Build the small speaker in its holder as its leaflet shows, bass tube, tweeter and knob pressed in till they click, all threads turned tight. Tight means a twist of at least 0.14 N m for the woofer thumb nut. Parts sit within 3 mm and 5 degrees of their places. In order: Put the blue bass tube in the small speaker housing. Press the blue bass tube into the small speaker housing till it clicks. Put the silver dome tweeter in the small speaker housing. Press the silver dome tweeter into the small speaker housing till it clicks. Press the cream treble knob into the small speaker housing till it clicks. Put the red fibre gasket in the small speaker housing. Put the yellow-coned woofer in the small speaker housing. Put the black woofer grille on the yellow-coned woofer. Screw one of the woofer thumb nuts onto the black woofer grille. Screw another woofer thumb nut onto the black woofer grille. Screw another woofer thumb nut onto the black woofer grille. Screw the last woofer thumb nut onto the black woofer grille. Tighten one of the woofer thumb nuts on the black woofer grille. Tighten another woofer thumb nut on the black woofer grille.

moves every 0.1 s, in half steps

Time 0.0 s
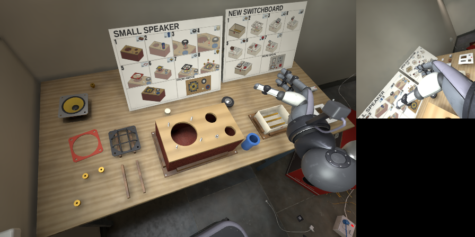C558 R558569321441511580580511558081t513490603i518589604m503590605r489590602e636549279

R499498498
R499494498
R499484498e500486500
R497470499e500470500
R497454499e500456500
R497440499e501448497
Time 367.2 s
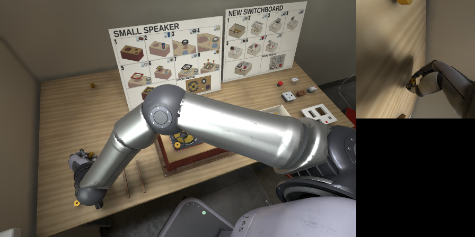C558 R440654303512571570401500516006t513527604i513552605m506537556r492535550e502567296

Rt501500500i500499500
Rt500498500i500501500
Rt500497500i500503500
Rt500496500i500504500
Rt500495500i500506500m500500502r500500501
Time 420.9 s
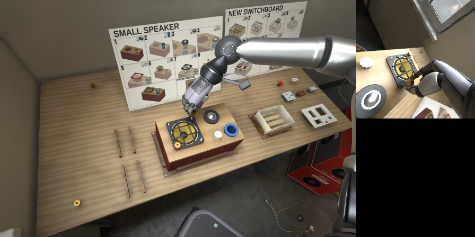C558 R522616328500600500424500435007t513524604i513551606m506537558r492535551e606555322

Rt501510497i502491497m499500500r500500499
Rt501512497i502489496m500500498
Rt500509498i501491497r500500498
Rt501510497i501490497m500500497r500500498
Rt501512497i502489497
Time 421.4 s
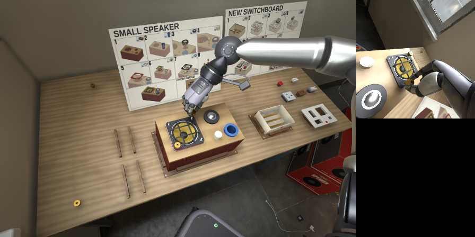C558 R523616328500600500424500435006t513525604i513550605m506537556r492534550e606555322

Rt501510497i502490497m500500498r500501498
Rt501508498i501491497m500501498
Rt500506499i500493498r500501499
Rt500504499i500495498m500501500r500500501
Rt500504499i500496499m500500502r500500502
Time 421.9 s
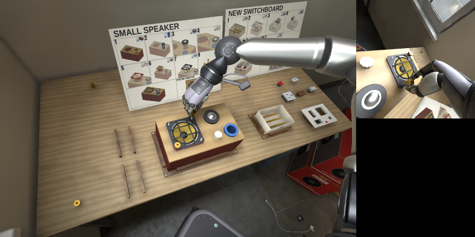C558 R523616328500600500424500435007t513524604i513550606m506538554r492536548e606555322

Rt500503499i500497499m500499503r500499503
R501502496m500499504
R501508496i500497499r500499503
R501514496t501504499i501496499m500500503
R501512496t501508498i501492498m500500501r500500501
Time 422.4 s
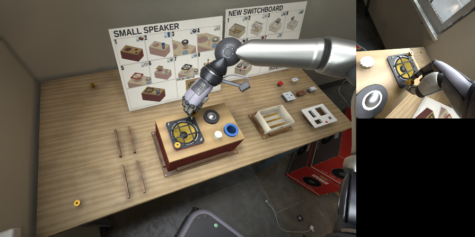C558 R523617328500600500424500435007t513524604i513551606m506537558r492534552e606556322

Rt501511498i502489497m500500498r500501498
Rt501511497r500500498
Rt500509498i501491497m500500497r500500498
Rt500506499i501494498m500500497r500500498
Rt500504499i501495498m500501498
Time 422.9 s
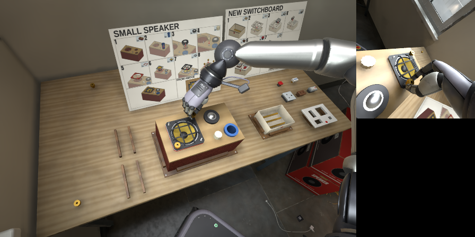C558 R523618328500600500424500435007t513524604i513550606m506537555r492535550e606556322

Rt500503499i500497499m500500501r500501500
R498498501i500497499r500500502
Rt500503499m500499503
Rt500504499m500500503r500499502
Rt501506499i501494499
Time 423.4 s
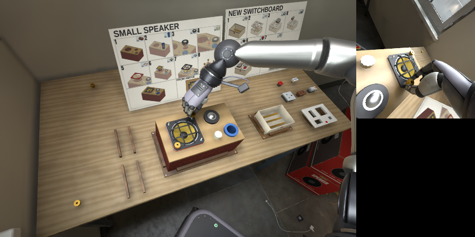C558 R523618328500600500424500435007t513524604i513551606m506536558r492535551e606556322

Rt501509498i501492498m500500499r500500499
Rm500500497
Rt500506499i501493498r500501498
Rt500504499i501495498
Rt500503499i501496498m500500501r500501500
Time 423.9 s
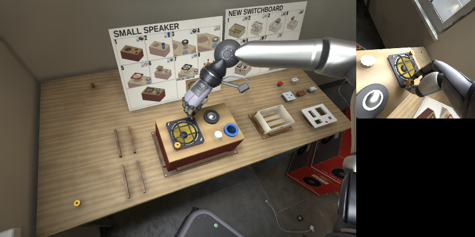C558 R523618328500600500424500435007t513524605i513550606m506537556r492535550e606556322

Ri500497499r500500501
Rm500500502r500499502
Rt501509498i501493498
Rt501512497i502488496m500500499r500500499
Rt501511497m500500498
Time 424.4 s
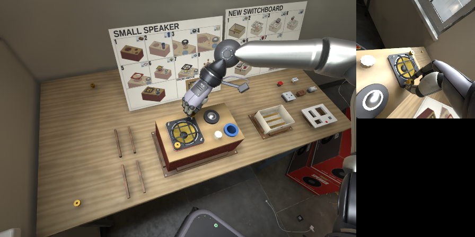C558 R523618328500600500424500435006t513525604i513550606m506537557r492535551e606556322

Rt501509498i502490497m500500497r500500498
Rt500507498i501492497r500501498
Ri501493498m500501498
R501500496t500505499i501494499m500501499
Rt500508498i501493498
